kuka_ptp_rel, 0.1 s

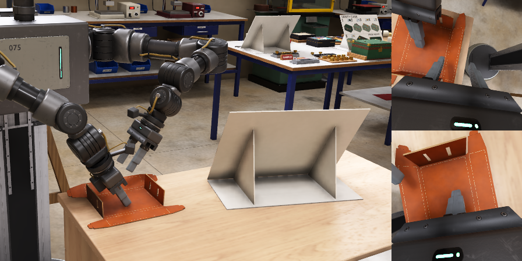R joints 99 4 -126 85 -24 11 -85, 568 59 868, 7 51 -86, 99 -13 1, 0. L joints 91 42 -98 115 -51 12 -112, 463 122 925, -7 -57 -82, -99 12 0, 58. Torso joints 704. Base. Camera 1668 -598 1514, -74 59 -32, 61 79 6

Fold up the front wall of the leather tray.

R: PTP_REL {A1 -0.02, A2 -0.03, A3 -0.01, A4 -0.07, A5 0.00, A6 0.04, A7 -0.01}
L: PTP_REL {A1 -0.95, A2 -0.09, A3 -0.33, A4 -0.65, A5 0.41, A6 -0.49, A7 -1.01}
